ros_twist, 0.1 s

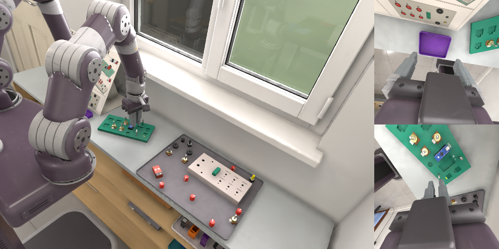R 425 -48 839, 0 1 -100, 99 -13 0, 14. L 352 243 861, 0 0 -100, -1 -100 0, 94. Base. Camera -137 -637 1507, 67 40 -63, 60 -79 13

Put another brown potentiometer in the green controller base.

right_twist: {linear: {x: 0.056, y: -0.275, z: -0.009}, angular: {x: -0.02, y: 0.01, z: 0.10}}
right_gripper: {position: 0.014}
left_twist: {linear: {x: 0.000, y: 0.000, z: 0.000}, angular: {x: 0.00, y: 0.00, z: 0.00}}
left_gripper: {position: 0.094}
cmd_vel: {linear: {x: 0.000, y: 0.000}, angular: {z: 0.00}}
